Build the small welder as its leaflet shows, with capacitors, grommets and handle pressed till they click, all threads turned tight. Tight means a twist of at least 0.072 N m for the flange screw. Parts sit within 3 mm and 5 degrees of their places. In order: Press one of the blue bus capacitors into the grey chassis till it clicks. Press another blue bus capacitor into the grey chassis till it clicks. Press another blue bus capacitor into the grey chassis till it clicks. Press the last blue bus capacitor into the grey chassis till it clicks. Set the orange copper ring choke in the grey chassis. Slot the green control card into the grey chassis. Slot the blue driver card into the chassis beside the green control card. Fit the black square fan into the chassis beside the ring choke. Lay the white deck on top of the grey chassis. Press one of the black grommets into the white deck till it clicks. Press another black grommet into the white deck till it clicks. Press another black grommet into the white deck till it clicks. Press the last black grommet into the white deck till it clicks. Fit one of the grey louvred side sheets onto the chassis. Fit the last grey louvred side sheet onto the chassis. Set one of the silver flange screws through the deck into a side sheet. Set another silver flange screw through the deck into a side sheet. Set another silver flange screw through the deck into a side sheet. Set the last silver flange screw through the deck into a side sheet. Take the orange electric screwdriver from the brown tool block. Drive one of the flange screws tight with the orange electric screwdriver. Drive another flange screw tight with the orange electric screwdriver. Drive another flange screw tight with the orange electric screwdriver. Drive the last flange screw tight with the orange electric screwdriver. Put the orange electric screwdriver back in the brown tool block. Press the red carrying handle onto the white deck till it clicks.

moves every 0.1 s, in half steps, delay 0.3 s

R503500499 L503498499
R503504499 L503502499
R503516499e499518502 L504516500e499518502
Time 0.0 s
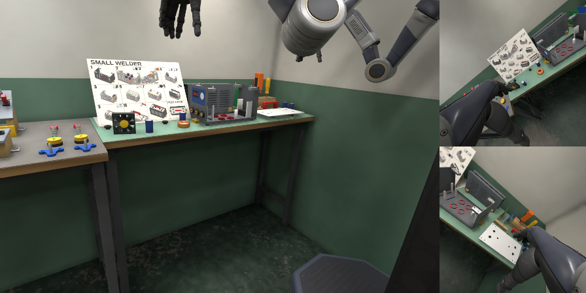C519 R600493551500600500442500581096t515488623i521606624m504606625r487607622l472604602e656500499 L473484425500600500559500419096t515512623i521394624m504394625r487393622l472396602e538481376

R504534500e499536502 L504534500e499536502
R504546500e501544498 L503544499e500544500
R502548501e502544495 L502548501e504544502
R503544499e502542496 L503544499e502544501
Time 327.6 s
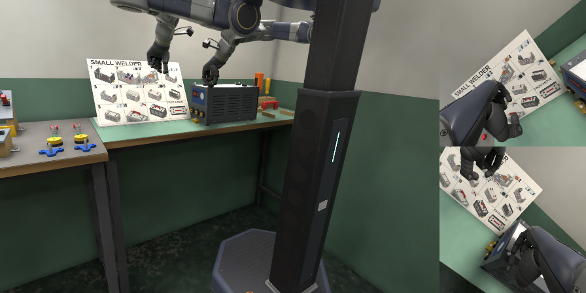C519 R486528524500600500438500579002t517534606i519556607m506544564r490542558l478541552e550463564 L436517517500600500555500417016t517475606i517431607m507457574r490459566l479461560e442462416

Rm500500506r500501503l501499504
Rt500501500m500500504r501498504l500500503
Rm500500503r500498504l500500502
Rm500500502r500498503
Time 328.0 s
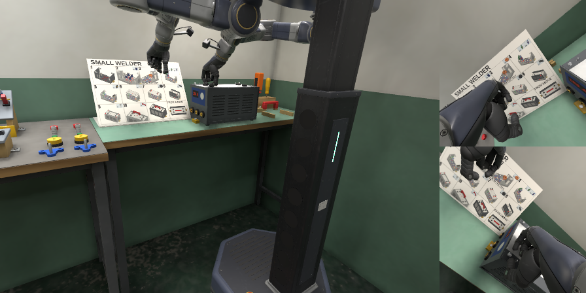C519 R486528524500600500438500579008t517530606i518563607m506543571r490542562l479540557e550463564 L436517517500600500555500417016t517475606i517431607m507457574r490459566l479461560e442462416

Rl501499502
Rr500500501
hold
R503486499
R503462499e501476496
R514450514500498500500
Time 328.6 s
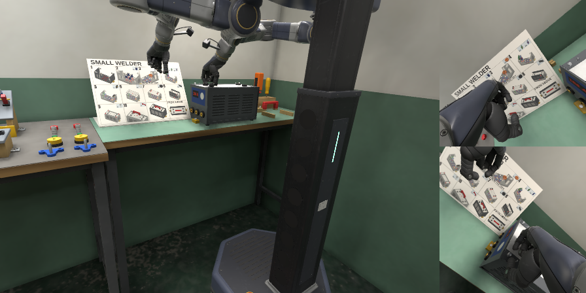C519 R486528524500600500438500579008t517530606i518564607m506543574r490540566l479539559e550463564 L436517517500600500555500417016t517475606i517431607m507457574r490459566l479461560e442462416

R535454538500496500500
R552470559500492500500
R563492575500490500500e598492552
R569504581500490500500e614494550
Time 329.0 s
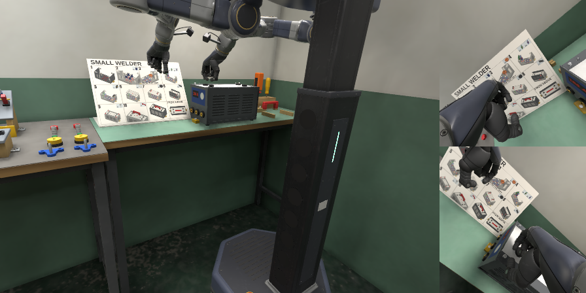C519 R488520526500600500437500578008t517530606i518564607m506543574r490540566l479539560e555458568 L436517516500600500555500417016t517475606i517431607m507457574r490459566l479461560e442462416

R569506581500488500500e624500541
R569508581500488500500e632506531
R569506581500490500500e631504516
R569506581500490500500e632506503
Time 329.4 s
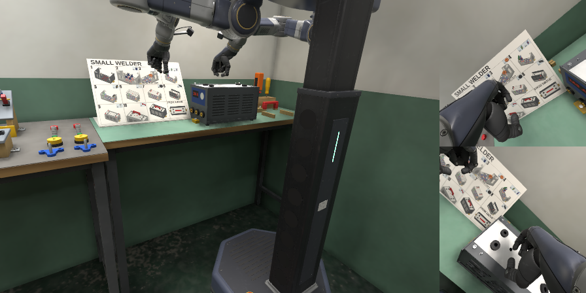C519 R502518543500600500432500573008t517530606i518564607m506543574r490540566l479539560e580457578 L436517517500600500555500417016t517475606i517431607m507457574r490459566l479461560e442462416

R568508583500488500500e633508491
R568506583500488500500e627508480
R571506582500490500500e613510470
R569508581500490500500e605508464
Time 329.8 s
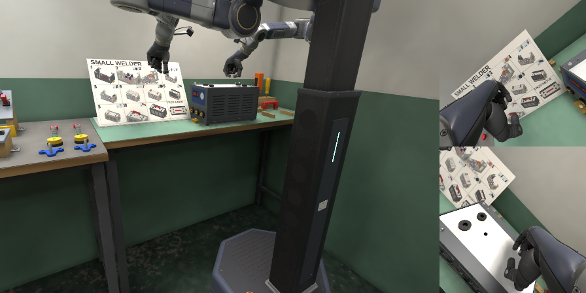C519 R516520561500600500426500567008t517530606i518564607m506543574r490540566l479539560e609458579 L436517517500600500555500417016t517475606i517431607m507457574r490459566l479461560e442463416

R568508583500490500500
R568506583502488501500
R569506581502488501500
R569508581500488500500e548516467
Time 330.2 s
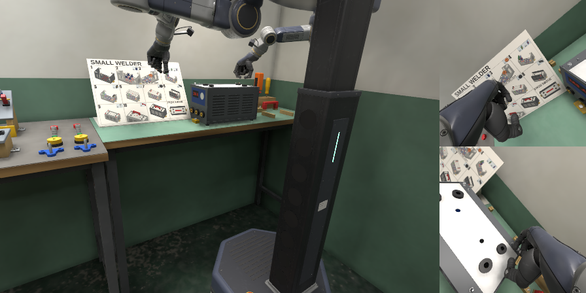C519 R531522580500600499420500560008t517530606i518564607m506543574r490540566l479539560e633460572 L436517517500600500555500417016t517475606i517431607m507457574r490459566l479461560e442462416

R566506582500488500500e536518474
R565512580501488498500
R566520578503488499500
R557542568502490501500
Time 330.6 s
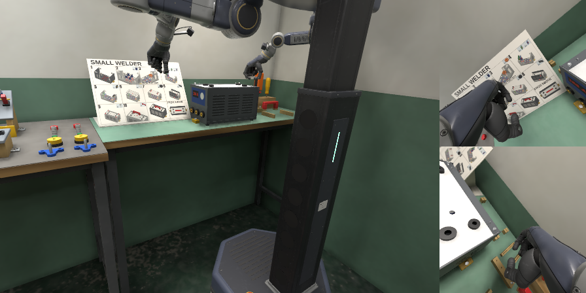C519 R546523598499600499415500553008t517530606i518564607m506543574r490540566l479539560e645464564 L436517517500600500555500417016t517475606i517431607m507457574r490459566l479461560e442462416

R545570550500494500500e501552496
R527590530501496498500e493548501
R510598513e492556499
R502596501e487556499
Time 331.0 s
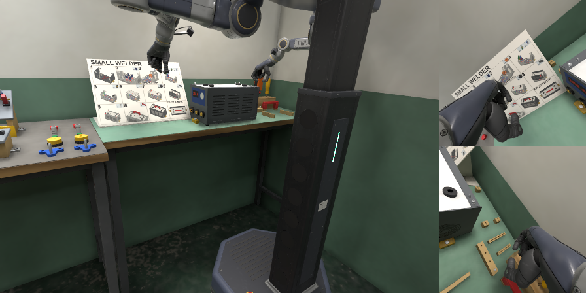C519 R559531615499600499412499547008t517530606i518564607m506543574r490540566l479539560e648476561 L436517517500600500555500417016t517475606i517431607m507457574r490459566l479461560e442462416

R501584496e487546499
R501562496e490534498
R501538496e491522501
R501518498
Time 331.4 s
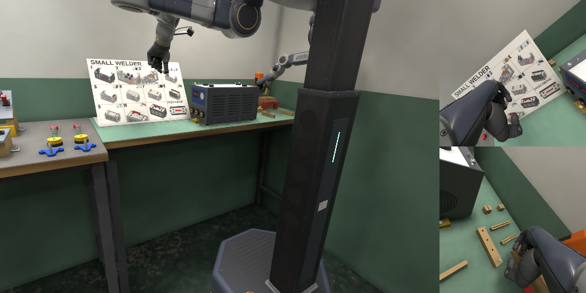C519 R561552618500600499411500546008t517530606i518564607m506543574r490540566l479539560e646487561 L436517517500600500555500417016t517475606i517431607m507457574r490459566l479461560e442462416

hold
hold
hold
hold
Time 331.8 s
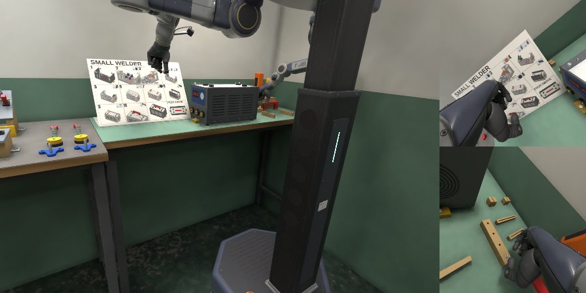C519 R561560618500600500411500546008t517530606i518564607m506543574r490540566l479539560e645490561 L436517517500600500555500417016t517475606i517431607m507457574r490459566l479461560e442462416

hold
hold
hold
R499498497
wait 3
R501506498
R501512498
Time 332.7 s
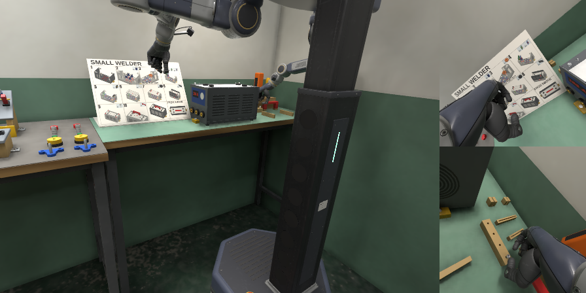C519 R561560617500600500411500546008t517530606i518564607m506543574r490540566l479539560e645490561 L436517517500600500555500417016t517475606i517431607m507457574r490459566l479461560e442462416

R501512498
R500508500
R501508498
R501508498
hold
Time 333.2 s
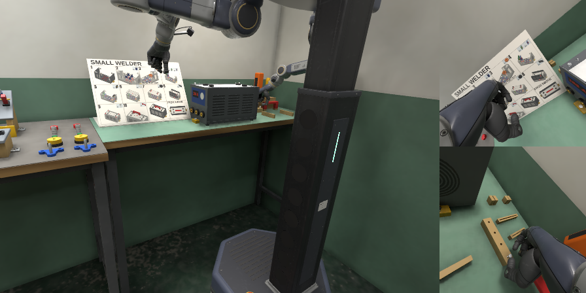C519 R561562618500600500411500546008t517530606i518564607m506543574r490540566l479539560e644492561 L436517517500600500555500417016t517475606i517431607m507457574r490459566l479461560e442462416

hold
Rt500504500i500496501
Rt500505500
Ri500495500
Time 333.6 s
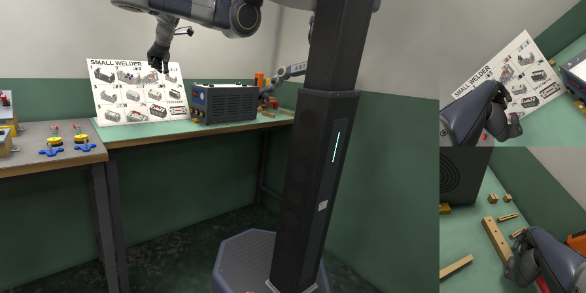C519 R561564618500600500411500546008t517530606i518564607m506543574r490540566l479539560e644493561 L436517517500600500555500417016t517475606i517431607m507457574r490459566l479461560e442462416

Ri501494500
hold
Rt500501500i501495500
Rt500502500i500495499
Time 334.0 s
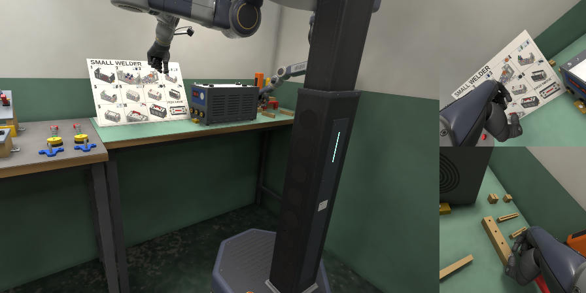C519 R561564618500600500411500546001t517535606i518558608m506543574r490540566l479539560e644493561 L436517517500600500555500417016t517475606i517431607m507457574r490459566l479461560e442462416

Rt500498500i500499500
R501500498500498500500t500501498i500498498m500500499r500500499l500500499
Rt501502498i501497498m500500497r500500497l500500497
hold
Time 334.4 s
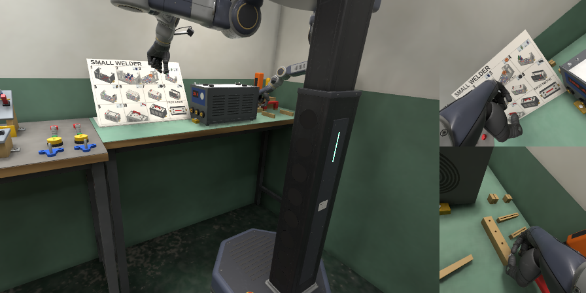C519 R561563618500600500411500546000t517535607i519554608m506543574r490540566l479539560e644492561 L436517517500600500555500417016t517475606i517431607m507457574r490459566l479461560e442462416

Rt501504499i501496499m500500497r500500497
R501498498m500500497r500500497l501501498
R501494498i500496498m500500497l501501498
R501490498t500504498m500500497r500500497l501501498
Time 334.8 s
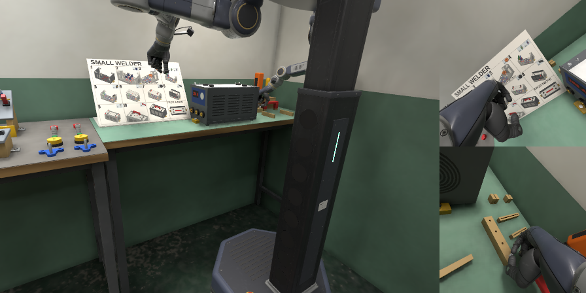C519 R561563618500600500411500545000t518535606i519554608m506543571r490540563l479539557e644493561 L436517517500600500555500417016t517475606i517431607m507457574r490459566l479461560e442462416

R503488499m500500497r500500497l500500498
R501488498
R501484498m500501497r500501498l500501498
R499478493500502500500
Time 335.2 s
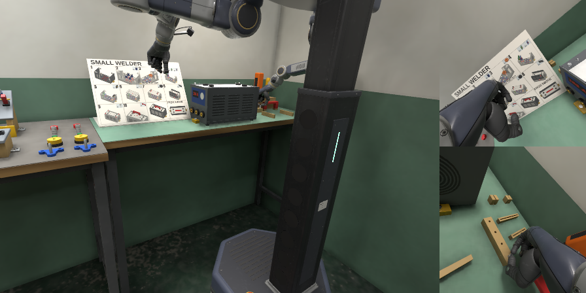C519 R561562618500600500411500545000t518535607i519553608m507543567r490540560l479540554e644492561 L436517517500600500555500417016t517475606i517431607m507457574r490459566l479461560e442462416

R493466474500508500500e513466501
R486454449500512500500r500501499
R478446431500516500500
R474444421500520500500
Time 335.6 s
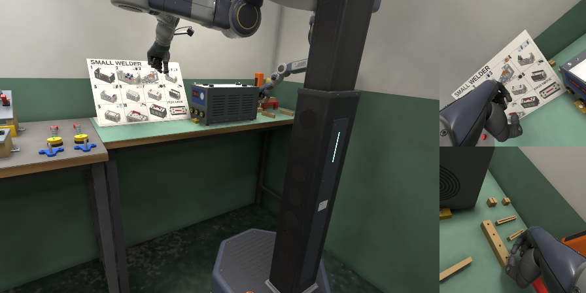C519 R560556614500600500413500549000t517535607i519553608m507544565r490541558l479541552e646488561 L436517517500600500555500417016t517475606i517431607m507457574r490459566l479461560e442462416

R475444417500522500500
R473444418499522502500
R473444418499522502500
R474442419498522499500
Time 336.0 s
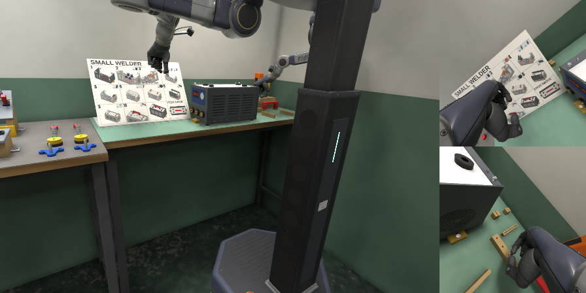C519 R555545599500600501419500559000t517535607i519553608m507544564r490542558l479541552e650479559 L436517517500600500555500417016t517475606i517431607m507457574r490459566l479461560e442462416

R474442419498522499500e474486528
R473444418498522499500e456484540
R473444418500520500500e438480548
R474446421500520500500e426476555
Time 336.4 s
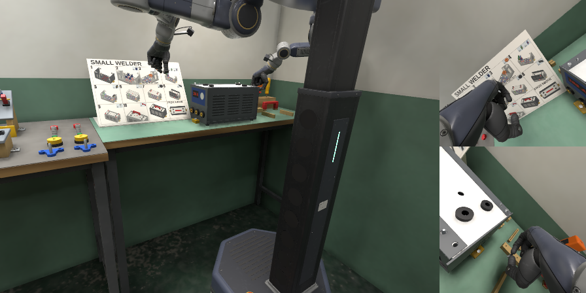C519 R549532581500600500430500572000t517535607i519553608m507544564r490542558l479541552e647477562 L436517517500600500555500417016t517475606i517431607m507457574r490459566l479461560e442462416

R477456428498518499500e415476552
R483468441498516499500e418480543
R490488466
R497504486
